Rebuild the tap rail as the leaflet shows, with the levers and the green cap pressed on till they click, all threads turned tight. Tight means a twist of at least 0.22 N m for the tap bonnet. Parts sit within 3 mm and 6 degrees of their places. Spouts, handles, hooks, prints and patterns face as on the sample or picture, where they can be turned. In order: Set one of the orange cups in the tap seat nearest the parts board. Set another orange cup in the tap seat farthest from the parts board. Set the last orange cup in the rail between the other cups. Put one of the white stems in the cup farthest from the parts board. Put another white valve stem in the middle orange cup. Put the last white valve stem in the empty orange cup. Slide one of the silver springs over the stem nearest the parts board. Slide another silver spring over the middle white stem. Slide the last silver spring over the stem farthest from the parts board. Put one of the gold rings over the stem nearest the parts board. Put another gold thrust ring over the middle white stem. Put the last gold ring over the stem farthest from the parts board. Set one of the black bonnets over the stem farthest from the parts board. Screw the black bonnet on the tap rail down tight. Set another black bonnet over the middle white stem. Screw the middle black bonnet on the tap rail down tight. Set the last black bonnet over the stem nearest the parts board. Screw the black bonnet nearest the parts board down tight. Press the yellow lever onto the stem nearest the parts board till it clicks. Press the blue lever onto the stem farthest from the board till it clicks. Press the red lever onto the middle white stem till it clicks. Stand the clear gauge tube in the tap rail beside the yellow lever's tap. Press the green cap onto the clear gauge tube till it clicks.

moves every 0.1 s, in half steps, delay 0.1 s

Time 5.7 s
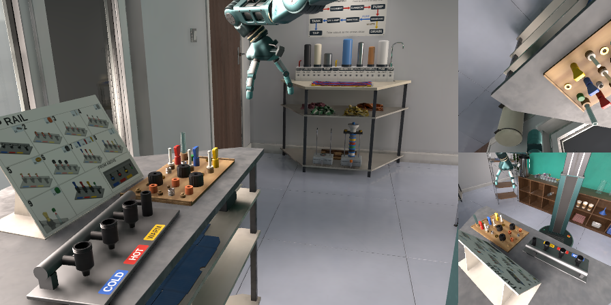C517 R524543554500600500400500504148t500416653i573542653m427542653e545479501

hold
R496504506505506502500t500506500i495497500m505497500
R486510515515516507500t500512500i490494500m510494500
R478512523524526513500i490494500m510494500
R472516529529532517500t500509500i491495500m509495500
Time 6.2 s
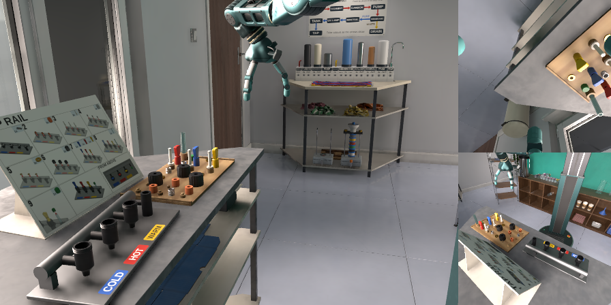C517 R521545557495599511401494515131t500426653i564537653m436537653e545482501

R470516534535542521500t500506500i491495500m509495500
R469514539541554526500t500505500i491495500m509495500
R473510537543564531500t500505500i491495500m509495500
R478506533544572535500t500507500i491495500m509495500
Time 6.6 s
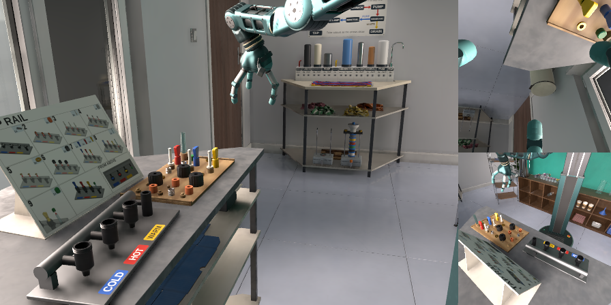C517 R514548566488590542417467546111t500433653i554531653m446531653e546492497

R487502524541578538500t500508500i490495500m510495500
R498500511536580542500t500508500i490494500m510494500
R508502497531582544500t500508500i490494500m510494500
R515504484522584545500t500508500i490494500m510494500
